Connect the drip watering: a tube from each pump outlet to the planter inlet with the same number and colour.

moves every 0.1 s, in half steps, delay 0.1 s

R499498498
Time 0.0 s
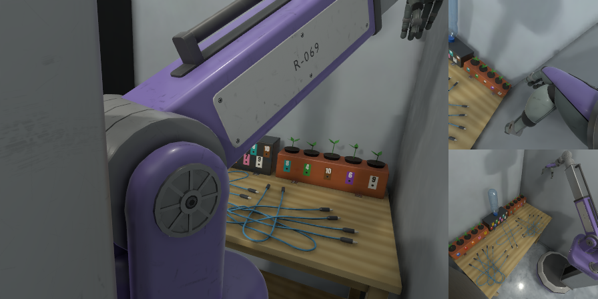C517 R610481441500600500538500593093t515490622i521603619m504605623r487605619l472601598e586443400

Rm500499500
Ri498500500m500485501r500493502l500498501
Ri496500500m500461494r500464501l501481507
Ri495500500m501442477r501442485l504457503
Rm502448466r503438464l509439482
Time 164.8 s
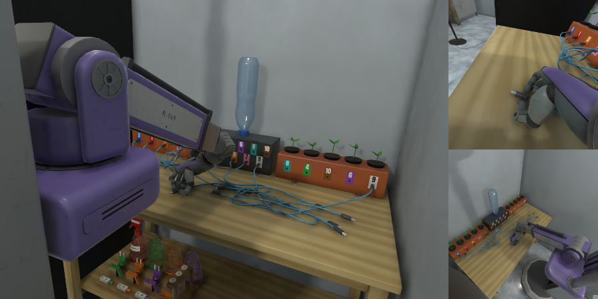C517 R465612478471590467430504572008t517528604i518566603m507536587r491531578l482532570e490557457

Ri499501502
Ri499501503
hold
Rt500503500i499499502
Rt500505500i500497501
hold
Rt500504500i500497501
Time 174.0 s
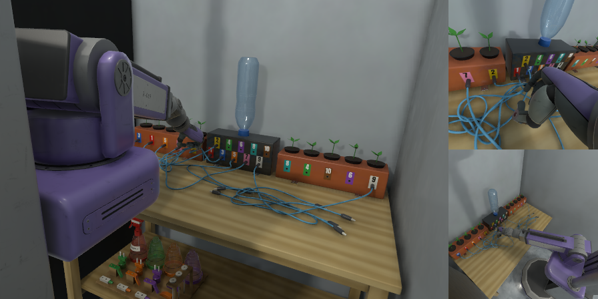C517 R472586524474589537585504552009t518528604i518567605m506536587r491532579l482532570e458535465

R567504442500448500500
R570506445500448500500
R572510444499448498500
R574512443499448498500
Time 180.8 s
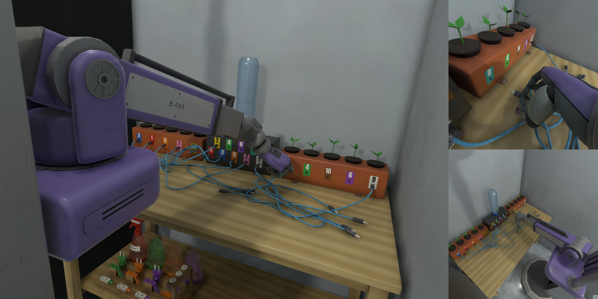C517 R555600501513591539592503462000t518537605i519557603m507532570r492528565l483531556e508548469

R517514524500508500500
Rt503523483i505479482r500501498
Rt503519487i504482486m500499499r500500497l500500499
Rt502515490i503486490r500500496l500500498
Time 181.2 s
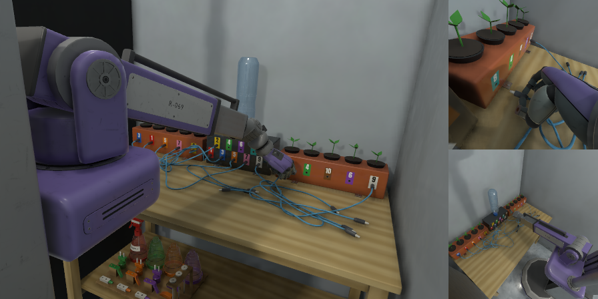C517 R558602504514591538591503458000t517536605i519557604m507532569r492528564l483531556e510550474

Rt502512492i503487492m500500499r500500497l500500499
Ri503487491l501500501
hold
R504498505503498497500
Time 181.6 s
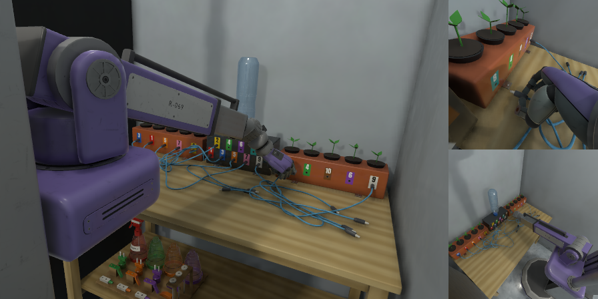C517 R558602504514591538591503458000t518536605i519557604m507532569r492528563l483531555e510550473

R506498513509494495500
R508498518515492493500
R510496518515492493500m500501501r500501500l500500502
R511496520511494496500
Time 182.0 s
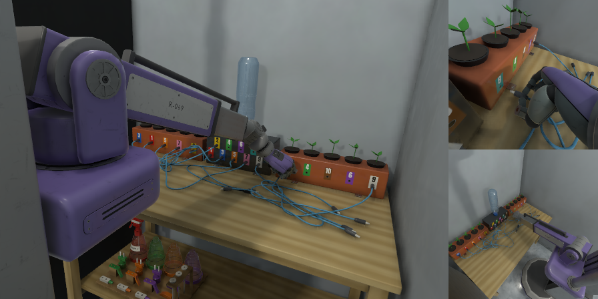C517 R559602507516588546593502463000t518536605i519557604m507532569r492528563l483531555e511551472

R510498522
R509498520
R507498515
R506498511
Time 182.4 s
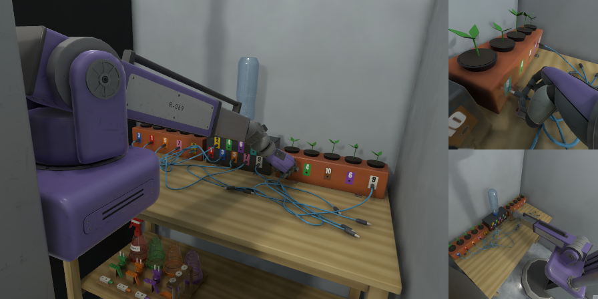C517 R561602511516586548593503464000t518536605i519557604m507533570r492529564l483531556e512552475

R506498511
hold
Rt502513492i503486490
R501500502t503516490i504483487
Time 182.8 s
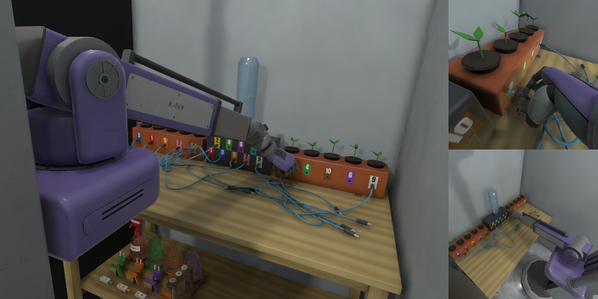C517 R562602513516586548593503464000t517536604i519557604m507533570r492529564l483531556e513552476

Rt503519488i504481485
Rt504521485i505480482
Rt505525482i506477479
R501500504t505526480i506477478
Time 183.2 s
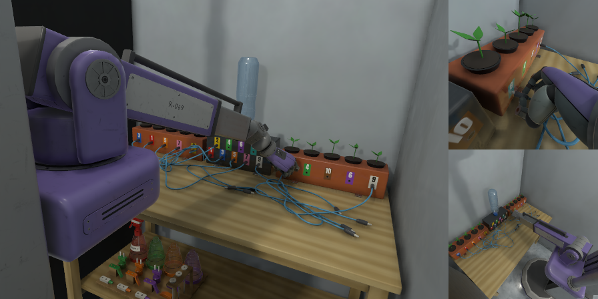C517 R562602513516586548593503464000t517536604i519557603m507533570r492529564l483531556e513552476

R502500506t505526481i506477479
hold
R501500510
R503500514
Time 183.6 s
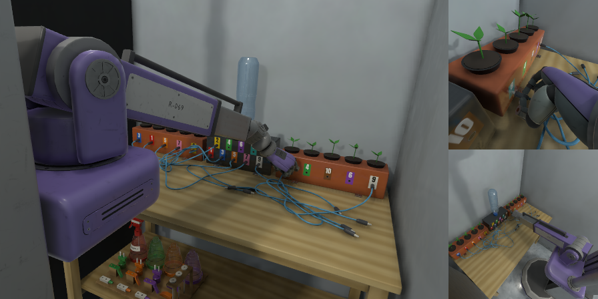C517 R562602513516586548593503464000t517536604i519556603m507533570r492529564l483531556e513552477

R505500520
R505500521
R506502525
R508502529t506526479i506478481
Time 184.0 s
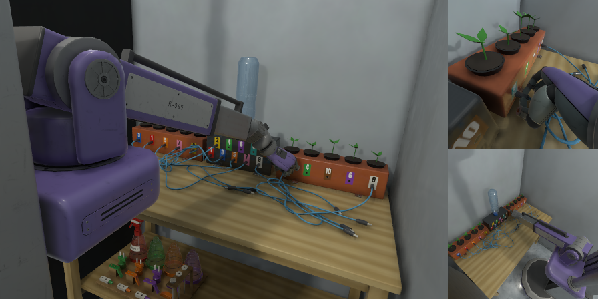C517 R563601515516586548593503463000t515537604i519556602m507533570r492529564l483531556e514552479

R506504530
R505504528
R505504526
hold
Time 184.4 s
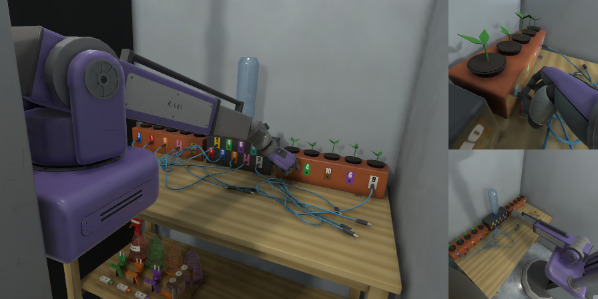C517 R563602516517586548593503463000t512538604i519557602m507533570r492529564l483531556e514552480

hold
R498502511t508522485i505479484
R495502504t503510494i502490494
R494504502t500499500i500500499r500500499l499500500
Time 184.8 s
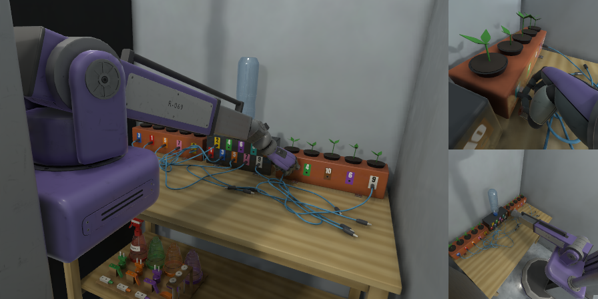C517 R563601516517586548593503463000t513538604i519558603m507533570r492529564l483531556e514552479

R496504501i500500499r500500499l500500499
R496502501t499499499i499500500r500500501l501500500
R496498495t500499499r500500501l501500500
R488482483498494501500t500497501i500501501
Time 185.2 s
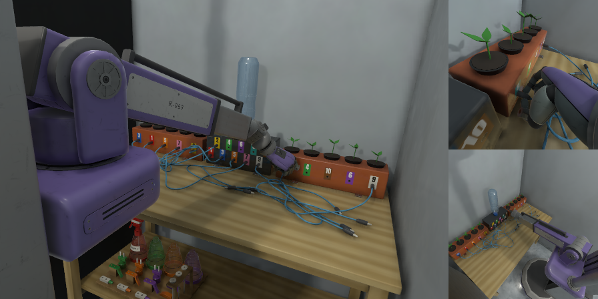C517 R562602516516586548593503464000t512536604i519561603m507533570r493529564l483531556e514552479

R479464469498488501500t500493500i499504501m500500503r500500503l500500502
R469454458497474499500t503493500i499507502m500500507r499501505l500500509
R461458454497460499500t504495499i499506501m500502512r499501505l500500506
R459472459496450501500t504498500m500501506l500501509
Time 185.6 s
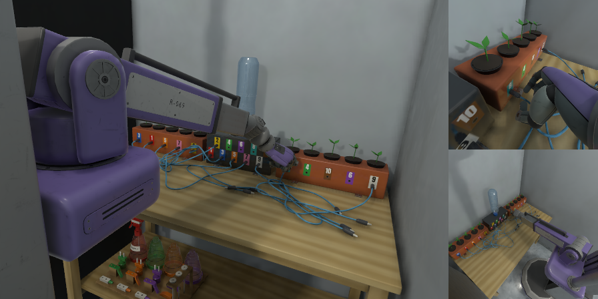C517 R556595509508587548598502479006t515529604i518566605m507533577r492530569l483531561e510545468

R464484468496448501500m500501503r500500506l500501505
R466494475496448501500m500501503
R467498477496448499500t501500500i500499500r500500505
R468500479496448499500r499501503l500501502
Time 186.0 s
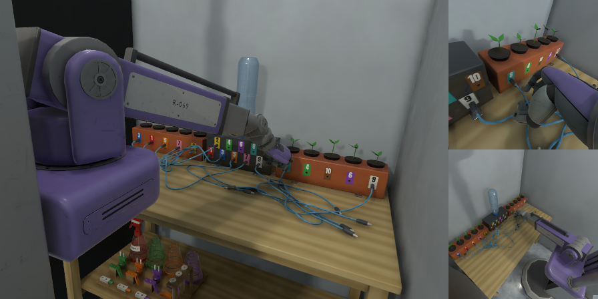C517 R548593503491588546599502515008t517528604i518567605m507534582r492530575l482532566e510542455

R470502481496448499500m499501503l500501505
R468502481496446499500m499501503
R468502481496448499500r500501501l500500502
R468500481497446499500m500501503l500500501
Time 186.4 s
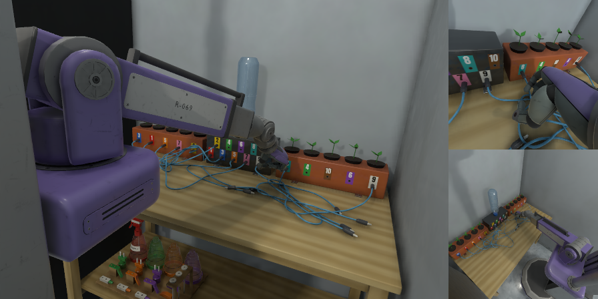C517 R542594499477590537588502548008t517528604i518567605m506535585r491531578l482532570e514542447

R466500482497446497500
R466500482497448497500
R466502482497448497500
R468502481497448499500
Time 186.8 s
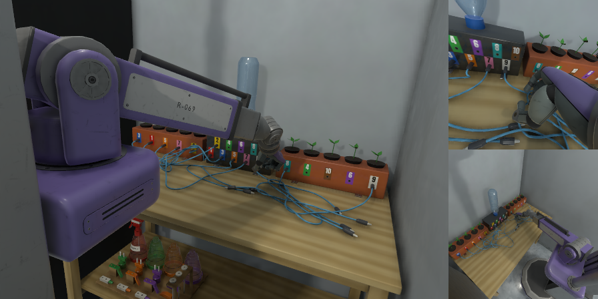C517 R535594496468591525566502575008t517528604i518567605m506536587r491532579l482532570e518542443

R468502481497448497500
R466504482497448497500
R464506481497446497500
R462514481497446497500
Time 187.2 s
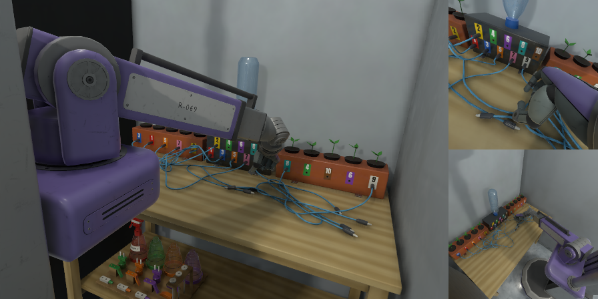C517 R528595492464593511535502594008t517528604i518567605m506536587r491532579l482532570e521542443

R461520484499450496500
R466528488499464498500
R474530492500478500500
R486520496498490501500
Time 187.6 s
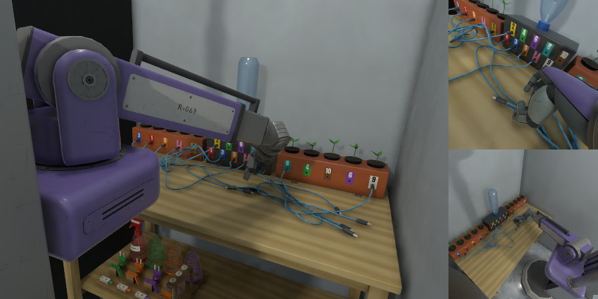C517 R521600489464593502510502600008t517528604i518567605m506536587r491532579l482532570e522546444

R493508498
hold
hold
hold
R484506497500502500500t500504500i500497500
